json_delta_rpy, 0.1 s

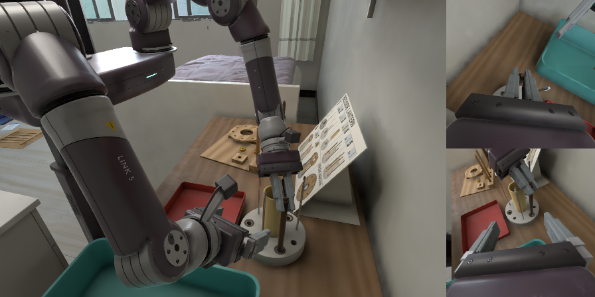R 508 -109 225, 5 82 -57, 100 -7 -1, 94. L 558 15 193, 45 -62 -64, -81 -58 0, 13. Base. Camera 666 -402 598, -46 72 -52, 86 51 -4

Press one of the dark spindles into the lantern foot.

{"left": {"position": {"x": -0.7, "y": 0.4, "z": -0.3}, "grip": 0.00}}
